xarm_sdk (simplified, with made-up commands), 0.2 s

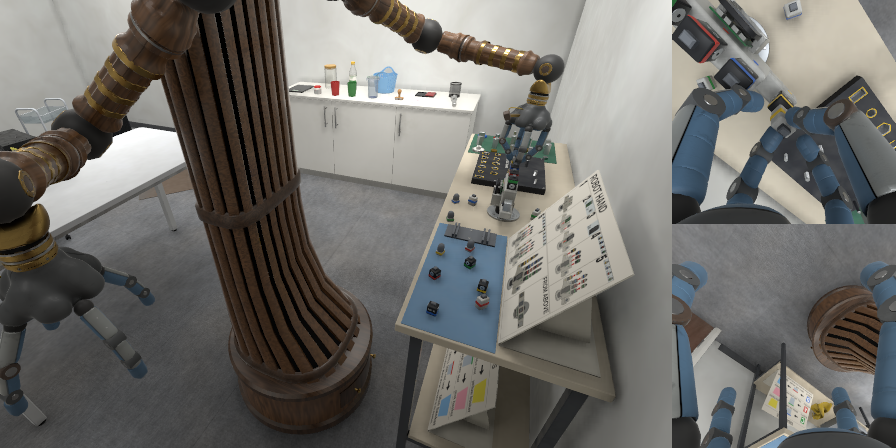R 50 -637 982, 0 0 -100, 0 100 0, 195, tips 0 -110 179, 109 0 179, 0 109 179, -109 0 179. L 643 491 940, -9 -12 -99, -99 -4 9, 11, tips 0 16 177, 41 -3 181, -1 -15 178, -35 0 177. Base. Camera 581 -784 1448, -37 74 -56, 90 43 -3
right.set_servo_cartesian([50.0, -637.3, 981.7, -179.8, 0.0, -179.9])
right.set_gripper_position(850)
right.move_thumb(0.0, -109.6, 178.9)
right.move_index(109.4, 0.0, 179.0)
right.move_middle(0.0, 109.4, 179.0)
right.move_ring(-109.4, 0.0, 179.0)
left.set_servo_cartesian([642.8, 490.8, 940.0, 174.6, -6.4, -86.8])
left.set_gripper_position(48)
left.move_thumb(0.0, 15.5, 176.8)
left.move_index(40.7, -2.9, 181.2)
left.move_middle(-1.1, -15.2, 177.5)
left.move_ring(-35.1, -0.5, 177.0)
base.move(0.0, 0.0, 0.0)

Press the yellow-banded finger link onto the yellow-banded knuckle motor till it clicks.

right.set_servo_cartesian([49.8, -638.1, 981.1, -179.9, 0.1, -179.9])
left.set_servo_cartesian([642.8, 486.7, 949.8, 174.5, -5.9, -86.9])
left.set_gripper_position(0)
left.move_thumb(0.0, -9.1, 160.3)
left.move_index(57.7, 0.1, 184.2)
left.move_middle(0.6, 18.8, 152.3)
left.move_ring(-35.3, -0.5, 177.0)
